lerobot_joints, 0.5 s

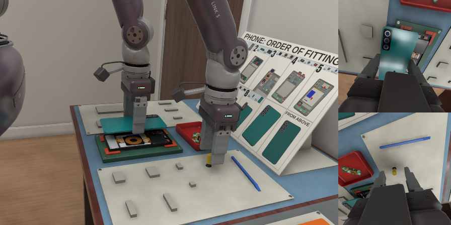R joints -4 56 -2 91 0 34 12, 526 -154 39, 1 0 -100, -13 -99 0, 54. L joints -27 35 21 103 -2 22 28, 396 24 46, -1 2 -100, 0 -100 -2, 77. Torso joints 697. Base. Camera 194 -640 362, 38 84 -38, 92 -38 8
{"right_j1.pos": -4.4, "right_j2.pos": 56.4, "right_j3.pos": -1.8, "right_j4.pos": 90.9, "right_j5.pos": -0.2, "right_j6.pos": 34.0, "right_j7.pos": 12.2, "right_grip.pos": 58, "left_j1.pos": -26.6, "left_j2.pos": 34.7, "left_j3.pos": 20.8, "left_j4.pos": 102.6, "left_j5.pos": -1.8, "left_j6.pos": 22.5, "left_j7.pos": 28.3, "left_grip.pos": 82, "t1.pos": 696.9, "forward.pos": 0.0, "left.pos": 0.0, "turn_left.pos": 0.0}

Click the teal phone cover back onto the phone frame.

{"right_j1.pos": -0.1, "right_j2.pos": 45.3, "right_j3.pos": -1.2, "right_j4.pos": 100.5, "right_j5.pos": -0.1, "right_j6.pos": 35.0, "right_j7.pos": 7.8, "right_grip.pos": 100, "left_j1.pos": -28.5, "left_j2.pos": 36.3, "left_j3.pos": 20.4, "left_j4.pos": 100.7, "left_j5.pos": -0.6, "left_j6.pos": 22.9, "left_j7.pos": 29.1, "left_grip.pos": 74, "t1.pos": 696.8, "forward.pos": -0.2, "left.pos": 0.0, "turn_left.pos": 0.0}
